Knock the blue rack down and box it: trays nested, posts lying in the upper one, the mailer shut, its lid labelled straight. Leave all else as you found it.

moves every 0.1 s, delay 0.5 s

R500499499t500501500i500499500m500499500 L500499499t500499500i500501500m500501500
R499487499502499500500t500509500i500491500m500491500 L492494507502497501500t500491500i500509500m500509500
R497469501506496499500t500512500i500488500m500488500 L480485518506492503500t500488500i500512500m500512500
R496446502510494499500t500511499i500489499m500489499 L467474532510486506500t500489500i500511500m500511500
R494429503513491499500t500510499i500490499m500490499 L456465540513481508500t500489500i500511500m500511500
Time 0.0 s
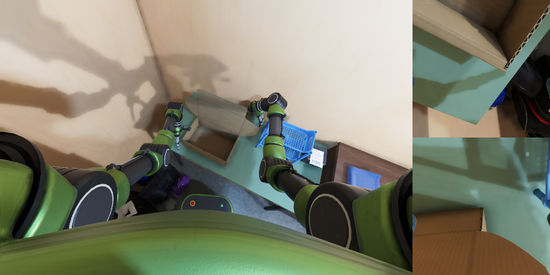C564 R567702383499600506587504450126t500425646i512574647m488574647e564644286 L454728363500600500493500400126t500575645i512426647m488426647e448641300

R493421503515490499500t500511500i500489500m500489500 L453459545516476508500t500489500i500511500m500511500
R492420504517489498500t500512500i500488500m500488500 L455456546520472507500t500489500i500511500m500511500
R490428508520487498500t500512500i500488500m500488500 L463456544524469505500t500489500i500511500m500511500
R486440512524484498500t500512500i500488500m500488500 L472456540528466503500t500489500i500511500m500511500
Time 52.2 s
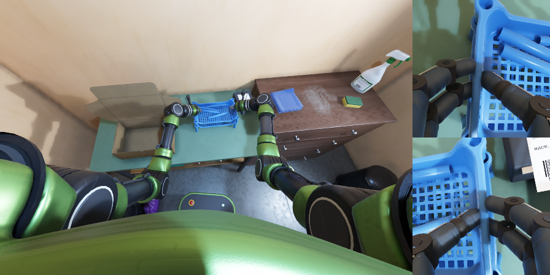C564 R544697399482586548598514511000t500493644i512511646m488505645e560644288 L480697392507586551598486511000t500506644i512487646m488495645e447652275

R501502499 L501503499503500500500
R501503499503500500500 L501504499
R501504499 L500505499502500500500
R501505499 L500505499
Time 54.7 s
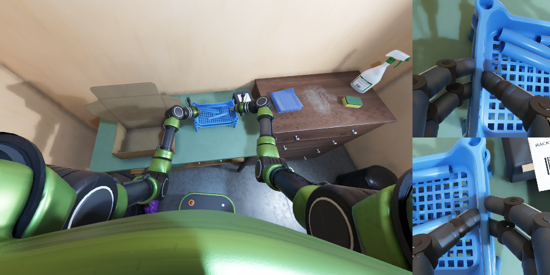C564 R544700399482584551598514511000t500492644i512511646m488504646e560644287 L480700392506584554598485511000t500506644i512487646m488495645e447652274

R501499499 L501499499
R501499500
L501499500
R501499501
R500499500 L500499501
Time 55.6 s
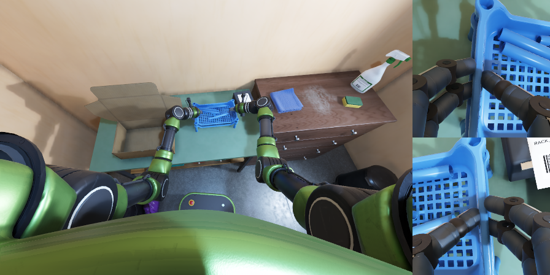C564 R544700399482584551598514511000t500492644i512511646m488504646e560644287 L481700392506584554598486511000t500506644i512487646m488495645e447652274

R499499498 L499499498
R500499498
hold
hold
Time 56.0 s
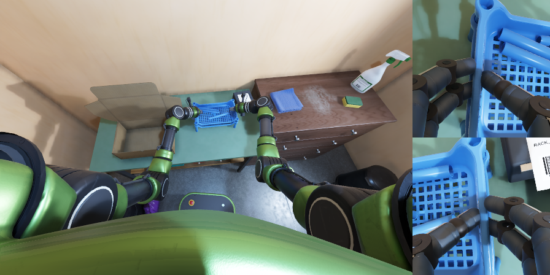C564 R544700399482584551598514511000t500492644i512511646m488504646e560644288 L481700392506584554598486511000t500506644i512487646m488495645e447652274

hold
R500500499 L500500499
R500501499 L500501499
R500503499 L500503499
R500504499 L500504499
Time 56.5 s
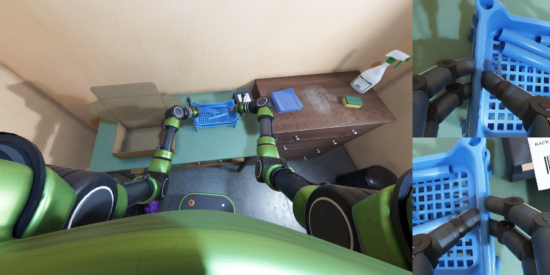C564 R544700399482584551598514512000t500492644i512511646m488504646e560644287 L480700392506584554598485511000t500506644i512487646m488495645e447652274

R500505499 L500505499
R500504499 L500505499
R500503499 L500504499
R500502499
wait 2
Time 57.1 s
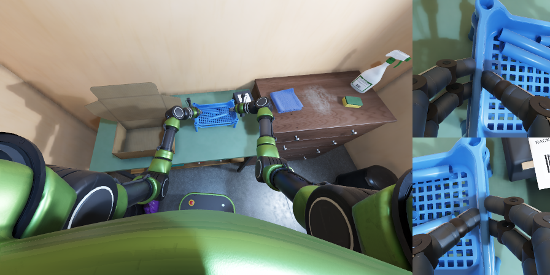C564 R544701399482584551598514511000t500492644i512511646m488504646e560644288 L480701392506584554598485511000t500506644i512487646m488495645e447652274

hold
R500499499
hold
hold
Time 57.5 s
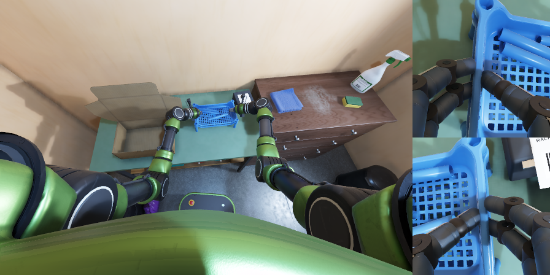C564 R544702399482584551598514512000t500492644i512511646m488504646e560644288 L481702392506584554598485511000t500506644i512487646m488495645e447652275

hold
R500500499t500512494i500487494m500493497 Lt500488495i500511496m500509496
R500501499t500502499i500498499m500499499 L499500499t500498499i500502499m500502499
R500502499t500499500i500501500m500501500 Lt500501500i500499500m500499500
Rt500498500i500502500m500503500 Lt500502500i500498500m500497500
Rt500497500i500503500m500504501 Lt500503499i500497500m500496500
Rt500494500i500506500m500511501 Lt500507500i500494500m500491501
Rt500484500i500514500m500522501 Lt500519500i500486500m500482501
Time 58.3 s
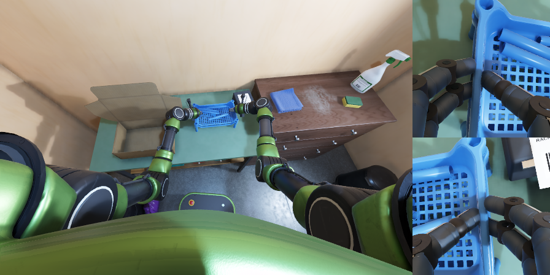C564 R544702399482584551598514512000t500491644i512511646m488504646e560644288 L480702392506584554598485511000t500507645i512487646m488495645e447652275

Rt500483500i500515500m500525501 Lt500519501i500485500m500477502
Rt500487500i500510500m500529502 Li500491500m500472502
Rm500513501 Li500497500m500488501
Rt500498501m500502501 Lm500498500
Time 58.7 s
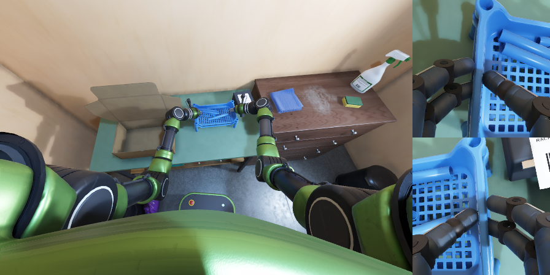C564 R544702399482584551598514512006t500487645i512515646m488505644e560644288 L480702392507584554598485511007t500511644i512483646m488492644e447652275

Lm500504500
hold
Rm500498500
R500499499 L499500499
